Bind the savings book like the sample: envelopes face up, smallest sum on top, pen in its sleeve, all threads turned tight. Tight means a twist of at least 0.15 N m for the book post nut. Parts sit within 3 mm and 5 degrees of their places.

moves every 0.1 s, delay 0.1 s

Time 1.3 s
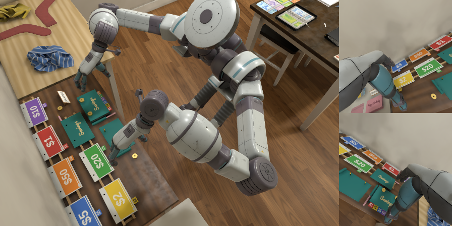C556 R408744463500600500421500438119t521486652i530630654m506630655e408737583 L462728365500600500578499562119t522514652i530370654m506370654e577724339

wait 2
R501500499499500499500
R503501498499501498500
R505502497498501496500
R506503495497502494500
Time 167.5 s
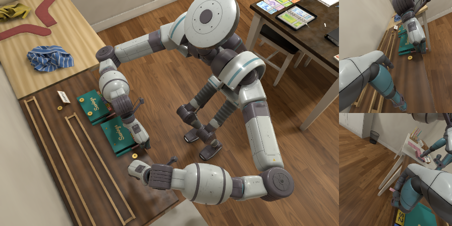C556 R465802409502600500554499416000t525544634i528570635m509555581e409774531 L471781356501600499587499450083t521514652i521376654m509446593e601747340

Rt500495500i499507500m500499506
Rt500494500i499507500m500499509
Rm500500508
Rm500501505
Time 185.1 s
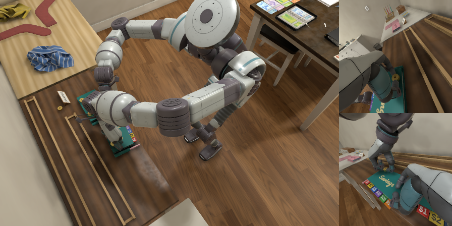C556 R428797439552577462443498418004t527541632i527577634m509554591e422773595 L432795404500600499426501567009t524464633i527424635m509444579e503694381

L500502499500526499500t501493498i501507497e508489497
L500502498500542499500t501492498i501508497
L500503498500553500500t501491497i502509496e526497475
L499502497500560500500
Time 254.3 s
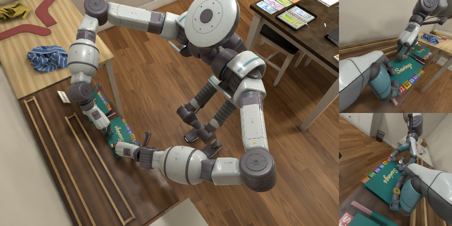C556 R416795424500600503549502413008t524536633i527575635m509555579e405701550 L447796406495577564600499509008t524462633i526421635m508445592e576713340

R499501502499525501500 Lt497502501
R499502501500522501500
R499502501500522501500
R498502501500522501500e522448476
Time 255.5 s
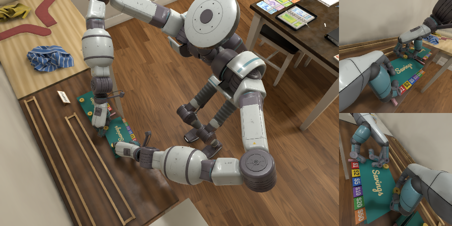C556 R416795425501600501467502405009t524536633i527575635m509556579e412682547 L447796406495577563600499509008t524462632i526421635m508445592e576713340

R499502501500532500500e482549510 Lt497501502
R499501502500541500500e484546496
R499501502500549501500
R501501501501555501500e496504454
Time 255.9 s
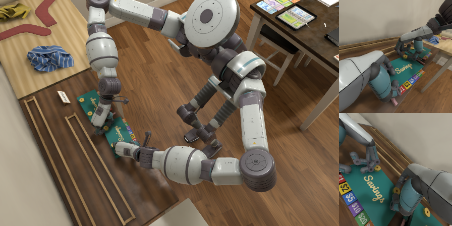C556 R416796426503600500428502430009t525536633i527575635m509556579e406698546 L447796406495577563600499509008t524462633i526421635m508445593e576713340

R501501500501559501500e501496439 Lt496502502
R502501500501561501500e504496434
R502501500502562501500e506499435 Li500501500
R502501500502562500500e509502437
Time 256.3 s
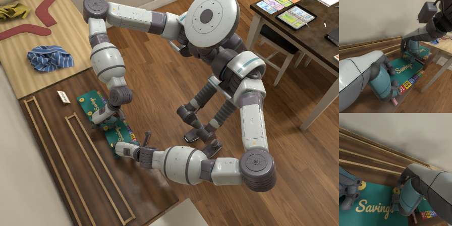C556 R417796427502600497400502504009t524536633i527575635m509556579e407697524 L447796406495577563600499509008t525462633i526421635m508445593e576713340

R503501499502562500500e510503444
R503501499502562500500e509508452
R502501499503551500500e508505464
R502501498502532499500e509494476 Lt496503502
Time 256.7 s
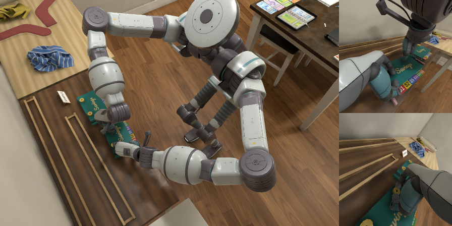C556 R418796427499600497443502582009t524536633i527575635m509556579e411699506 L447796406495577563600499509008t525462633i526422635m508445592e576712340

R502501498502517499500e515476478
R502502499501512499500e529450472
R501501499501512499500e538441467 Lt496503501
R500500499500510500500e532456473
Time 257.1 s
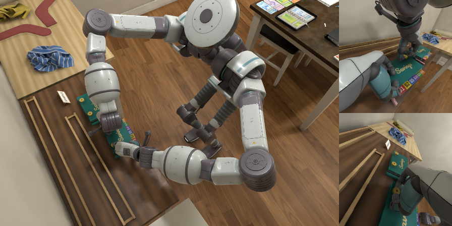C556 R418796427499600498460501592009t525536633i527575635m509556579e421683496 L447796406495577563600499509008t524462633i526422635m508445592e576713340

hold
hold
R499501500500500499500
Li500499500
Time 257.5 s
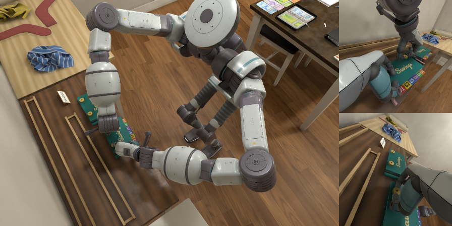C556 R418796427499600498466501594009t524536633i527575635m509556579e425678493 L447796406495577563600499509008t524462632i526422635m508445592e576713340

Rt501506497i501494497
Rt500502499i500498499
R499500500t500499500i500501500 Lt498502501
Lt499499500i500503499m500500499
Rt500499500 Lt500496499i501506498m501500496
R500500500t500499500i500501500 Lt500493498i501508497
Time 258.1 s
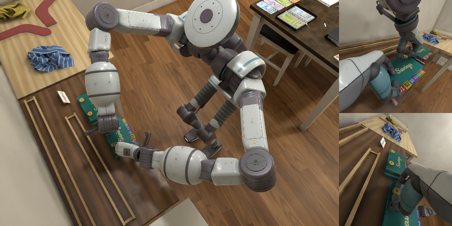C556 R418795427499600498466501594011t524535634i526576635m509556579e425679493 L447797406495577563600499509007t525462632i527424634m508445591e576713340

R500500500500498500500t500497500i499503500 Li501505498m500500496
R499499500500488500500t500493499i499509499m500499504e491508511 Lt499497500i500501500m500500496
R498499500500475500500m500500507e481518523 Lt498501502i499497502m500500496
R498500501500459499500t500498500i499505500m500500507e469534539 Lt498503502i499496502m500500496
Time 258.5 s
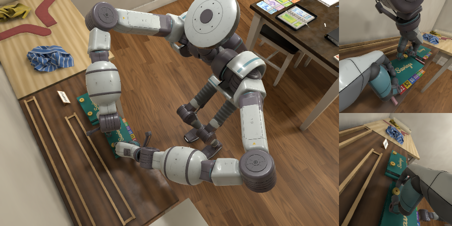C556 R418795427500600499452501587021t524528633i526584635m509555583e421682497 L448797406495577564600499509000t526456630i527428633m509445586e576713340

R497501501500446499500t500502501m500500507e468535549 Li499495502m500500496
R496501501499440500500t500503500m500499506e472529557 Lt498504502m500500499
R497500499498438500500m500499505 Lm500500502
R498500499499438500500e488503561 Li499497502m500500504
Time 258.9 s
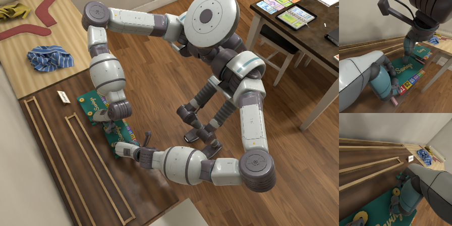C556 R417795427502600500404502528019t524530633i525585635m509555591e410692517 L447797406495577563600500509002t526458631i527425633m509445583e576713340

R498500499499437500500t500501500m500500502e493500563 Lt498504502m500500504
R498500499499438500500e495503565 Lm500500503
R498500499498440499500e497508563 Lm500500503
R498500498498447499500 Li500497501
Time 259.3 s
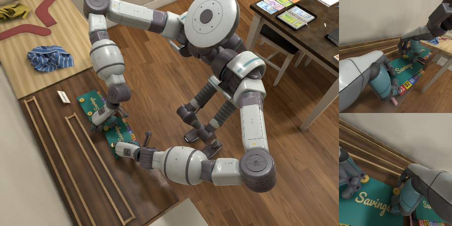C556 R416795426501600502416502446018t524531633i525585635m509555593e407693541 L447797406495577563600500509003t526458631i527425634m509446588e576713340

R499500498498453499500e501505541 Lm500500502
R499501498499458499500 Lm500500502
R499500498499464498500 Li499498501
R499501498499469498500e502498510
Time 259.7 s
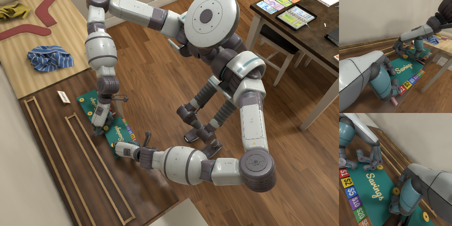C556 R416795426500600502460502408018t524531633i525585635m509555593e408693552 L447797406495577563600500509003t525458631i527423634m509446590e576713340

R499501498499472498500
R500500498499474499500e496516509 Lt499503502
R500499497499474499500e491535513 Lm500500501
R500501498499473499500e489547513
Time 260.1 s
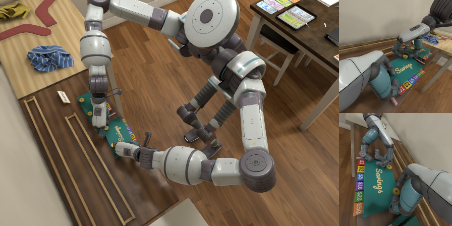C556 R416795425500600502496502400018t524531633i525585635m509555593e406699556 L447797406495577563600500509004t525459631i526423634m509446591e576713340

R499501499499472499500e490549507
R500501499500472499500
R500500498500471499500
R501502498500467499500
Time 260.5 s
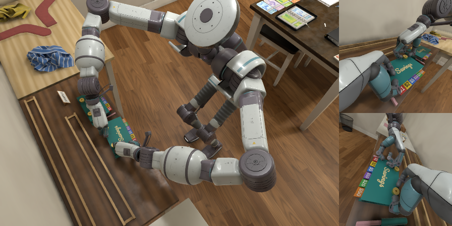C556 R416795425500600501535501406018t524531633i525585635m509555593e403715557 L447797406495577563600500509004t525459632i526423634m509446591e576713340

R501502498500462499500e494524477
R501501498501458499500
R502500498501452500500e495517457
R502500498501445500500e497513448
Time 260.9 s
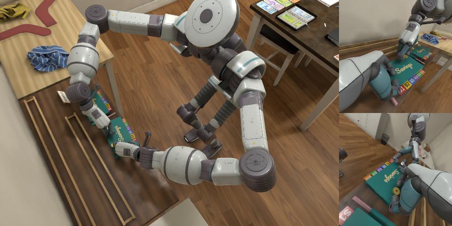C556 R417795425499600501585501448018t524531633i525585635m509555593e401724546 L447797406495577563600500509004t525459632i526423634m509446591e576713340

R503501499501440500500
R502501499501438500500e503503438
R502501500502438500500e506495436
R502500500502438501500e509487441
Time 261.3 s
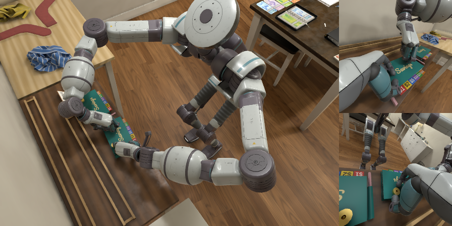C556 R418795425500600499598501520018t524531633i525585635m509555593e402726524 L447797406495577563600500509004t525459632i526423634m509446591e576713340

R502501501502438502500e510488449
R500500501501438502500e511478458
R500501502502447502500e511473466
R500501501502460502500e511465475
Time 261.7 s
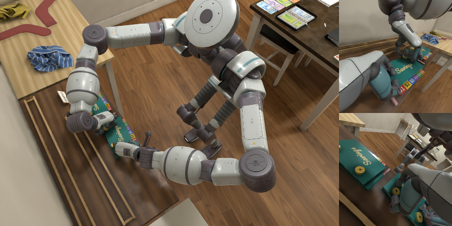C556 R419795426500600498547501588018t524531633i525585635m509555593e406719508 L447797406495577563600500509005t525459632i526423634m509446591e576713340

R499500501502476502500
R499501501501490502500e504486494
R498500500
hold
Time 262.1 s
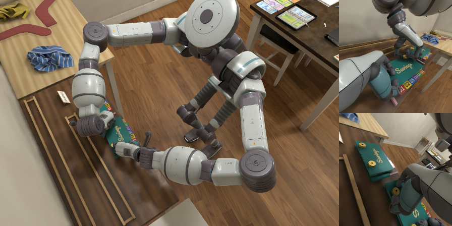C556 R419795426499600499534501594018t524531633i525585635m509555593e409712504 L447797406495577563600500509005t525460632i526423634m509446591e576713340

hold
Rt500502500i500497500
Rt500505500i501495500
hold
Ri501495500
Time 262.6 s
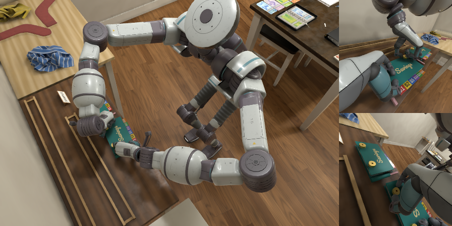C556 R418795426499600499534501594014t524534633i526582635m509555593e409712504 L447797406495577563600500509005t526460632i526423634m509446591e576713340

Rt500497500i500495500
Ri500495500
Ri500495500
Rt500502499i500498499
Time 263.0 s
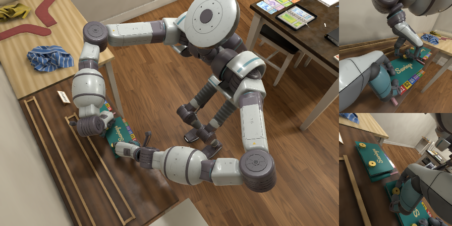C556 R419795426499600499534501594013t524532633i526576636m509555593e409712504 L447797406495577563600500509005t525460632i526423634m509446591e576713340

R499500499t501506498i501496497m500500496
Rt501509497i502493496m500499496
Rm500499496
Rt500508498i501491497m500500496
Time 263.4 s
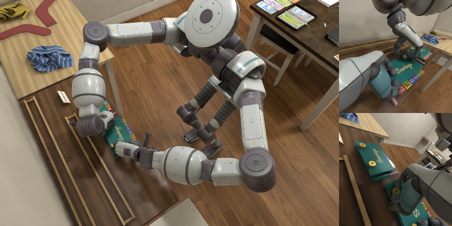C556 R419795426499600499534501594008t525536632i527576635m509554589e409712504 L447797406495577563600500509005t526460632i526423634m509446591e576713340

Rm500500496
R500501500m500500496
R500502500t501508497i502491496m500500496
hold
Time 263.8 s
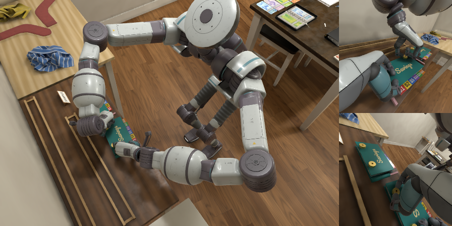C556 R418795426499600499534501594008t524536633i527575635m509554584e409712504 L447797406495577563600500509005t526460632i526423634m509446591e576713340

Rm500500496
hold
R499502499500504500500
R499502499500515500500m500502498
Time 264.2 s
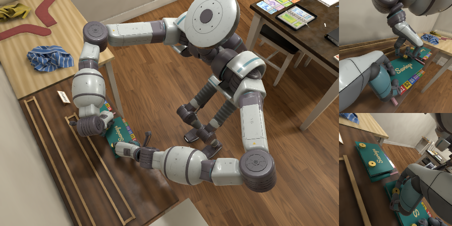C556 R418795426499600499535501594008t525536633i527575635m509554580e409713504 L447797406495577563600500509005t526460632i526423634m509446591e576713340

R499502498500530500500e496507510
R499502498500546500500e494505520
R498502498500557500500
R497502498499562499500e490504540
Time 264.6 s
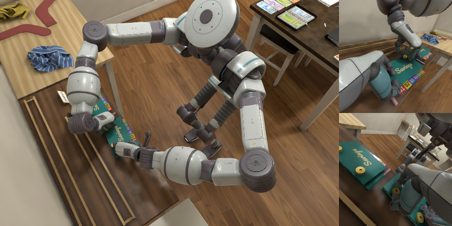C556 R418795425497600501580502560008t524537633i527575635m509556578e406715510 L447797406495577563600500509005t526460632i526423634m509446591e576713340

R497502498499562499500
R497501499499562499500e492499557
R496502499499563499500
R496502500499563500500e498487563
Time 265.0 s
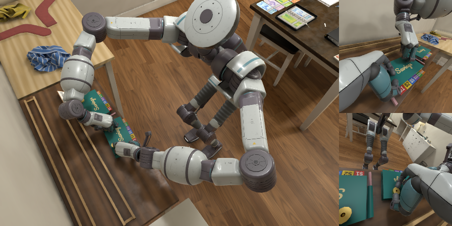C556 R417795424498600503598503479008t524537633i527575635m509556578e403715530 L447797406495577563600500509005t526460632i526423634m509446591e576713340

R496502501498561500500e503480558
R497501501498555500500e506475547
R497502501498549500500e509469537
R497502501498541500500
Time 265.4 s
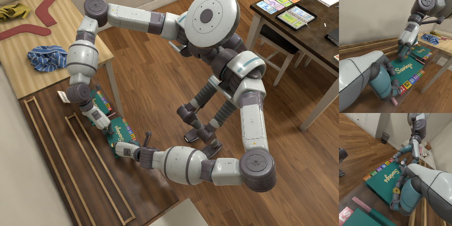C556 R416795425500600503555503417008t524537633i527575635m509556578e404704548 L447797406495577563600500509005t526460632i526423634m509446591e576713340

R498501501498531500500e511464511
R498502501499524500500
R499502501499522500500
R499502501500522501500e519449482
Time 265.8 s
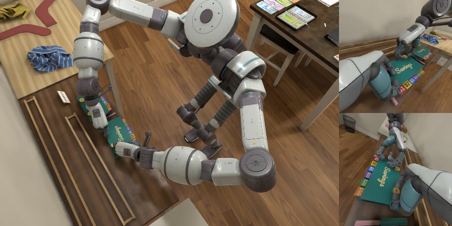C556 R416795425501600502520502402008t524537632i527575635m509556578e409690549 L447797406495577564600500509005t526460632i526423634m509446591e576713340

R498502501500522501500e522447476
R499502501500520501500e517463481
R499502502500517500500e509483492
R498502502500516500500e503494498
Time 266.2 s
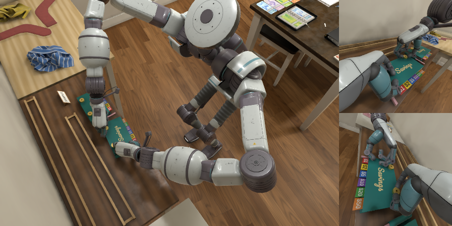C556 R416795425501600501492501400008t524537632i527575635m509556578e415675543 L447797406495577564600500509005t526460632i526422634m509446591e576713340

R499502501501516500500e498503503
R499502501501517501500e493514510
R499503501500517501500e489524514
R498502501500516501500e487530516
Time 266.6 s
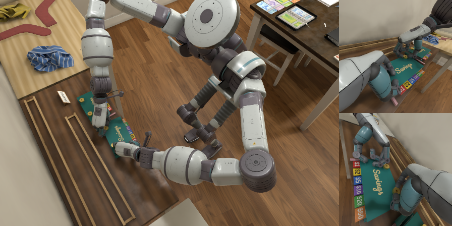C556 R416795426501600501470502405008t524537632i527575635m509556578e413679546 L447797406495577563600500509005t526460632i526423634m509446591e576713340

R499502501500520500500e485536515
R499502501500531500500e482548511
R499502502500541500500e483547499
R499502502500549501500
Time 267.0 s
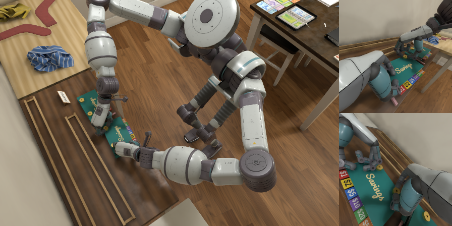C556 R416795426503600501436502423008t524537632i527575635m509556578e407695550 L447797406495577563600500509005t526460632i526423634m509446591e576713340

R500502502500553501500e496507457
R501502501501557501500
R502502501502560501500e503497435
R502502501502562501500e505500434
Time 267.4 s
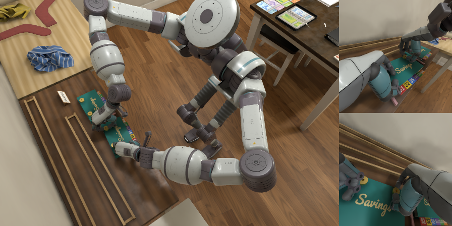C556 R417795427503600498401502489008t524537633i527575635m509556578e407697531 L447797406495577563600500509005t526460632i526422634m509446591e576713340

R502502500502562501500e507504437
R502502500503563500500e510502442
R502502499503563499500
R502501499503555500500e506511464
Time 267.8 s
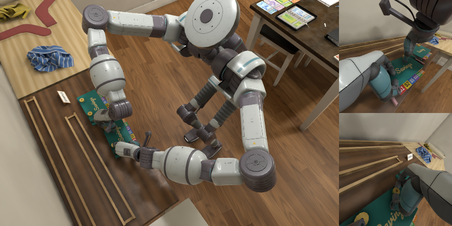C556 R418795427500600497427502569008t524537633i527575635m509556578e410698510 L447797406495577563600500509005t526460632i526422634m509446591e576713340

R502502499502537499500e510494472
R503502499502522499500e526456468
R502502499502516499500t503507498e540435462
R500501499501513499500e539445465
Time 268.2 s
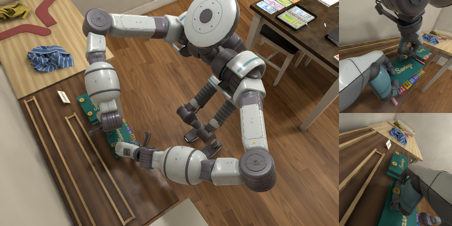C556 R418796427499600498460501592008t525537632i527575635m509556578e419685497 L447797406495577563600500509005t526460632i526423634m509446591e576713340

R499501500501508499500
hold
hold
hold
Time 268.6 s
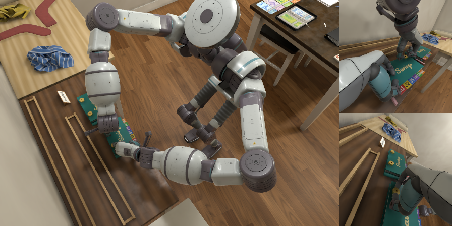C556 R418795426499600499467501594009t525536633i527575635m509556578e425679493 L447797406495577563600500509005t526460632i526422634m509446591e576713340

R500501500t501505499i501495498
Rt500501500i500499500
Rt500499500i500501500
R499501500
Rt500499499i500501499
R500500500500498500500t500499500
R500500501500488500500t500495501i499504500e491507512
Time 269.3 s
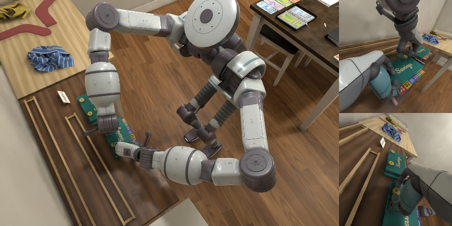C556 R418795427500600499466501594012t525534633i527577635m509556578e425679493 L447797406495577563600500509005t526460632i526423634m509446591e576713340

R499499501500475500500t500492502i499508500m500499506e481517524
R497500501500458499500t500495500i499507500m500500507e469532540
R496500500499446499500t500500499m500500507e468533551
R496501501499440500500t499503499m500500507e472528558
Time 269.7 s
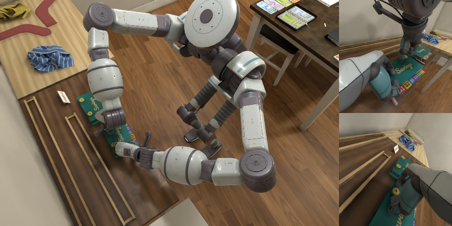C556 R417795427501600499424501565021t525528633i526585635m509556585e415688506 L447797406495577563600500509005t526460632i526423634m509446591e576713340

R497500500499438500500m500499506
R497500499499438500500m499499505e488503561
R497500498499438500500t500501500i499500500
R498500499498439500500m500500502e494504567
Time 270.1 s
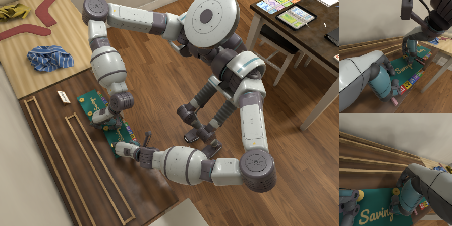C556 R416795427501600501401501486018t524531633i526585635m508554592e408692529 L447797406495577564600500509005t526460632i526423634m509446591e576713340

R498500499498440499500
R498500498498446499500e500505554
R498501498499453499500
R499500498499458499500
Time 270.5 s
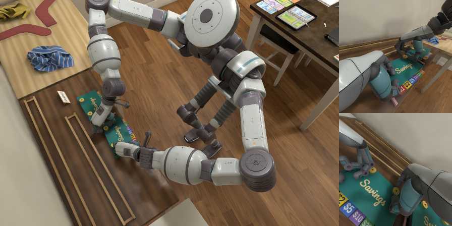C556 R416795426500600502443502418018t524531633i525585635m509555593e407694549 L447797406495577563600500509005t526460632i526423634m509446591e577713340

R499500498499464498500e503497518
R499500498499469498500
R499500498499472499500
R499500497499474499500e496516509
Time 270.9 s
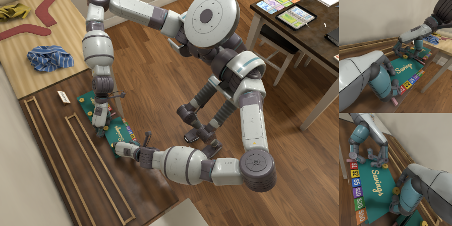C556 R416795426500600502479502402018t524531633i525585635m509555593e408692553 L447797406495577563600500509005t526460632i526423634m509446591e576713340

R499500498499474499500e491535515
R499501498499473498500e488552514
R499500499500472499500e489551509
R500501499500472499500
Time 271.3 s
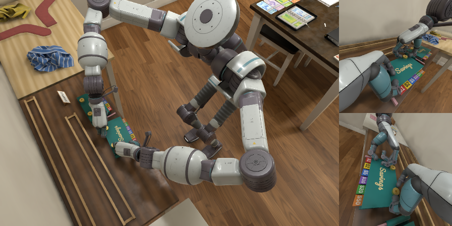C556 R416795425500600502516502401018t524531633i525585635m509555593e404709558 L447797406495577563600500509005t526460632i526423634m509446591e576713340

R500500497500472499500
R501503498500467499500
R501501498500462499500e494524477
R501501498500457499500
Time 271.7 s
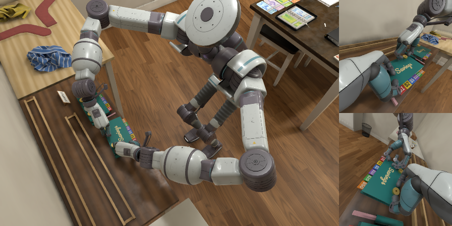C556 R416795425499600501557501418018t524531633i525585635m509555593e402720553 L447797406495577563600500509006t526460632i526422635m509446591e576713340

R502501498501451500500e495517457
R502499498501445500500e497511446
R503500498501441500500
R503501499501439500500e503503438
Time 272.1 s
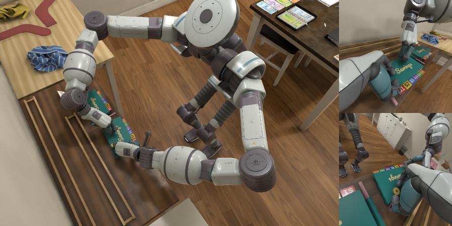C556 R417795425499600500597501477018t524531633i525585635m509555593e401726535 L447797406495577563600500509006t526460632i526422634m509446591e576713340

R502501500502438500500e506495437
R502500500502438501500e509486441
R502501501502438502500
R501498501502438502500e512476457
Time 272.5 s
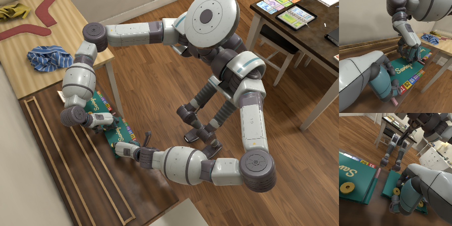C556 R418795425500600498581502558018t524531633i525585635m509555593e404724514 L447797406495577563600500509006t526460632i526422634m509446591e576713340

R501501502502447502500e511472465
R499500501502459502500e511464475
R499502501502476502500e508474486
hold
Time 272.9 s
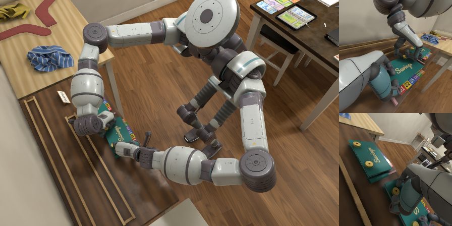C556 R419795426500600499535501594018t524531633i525585635m509555593e408713504 L447797406495577563600500509006t526460632i526422635m509446591e576713340

hold
R499501500
hold
hold
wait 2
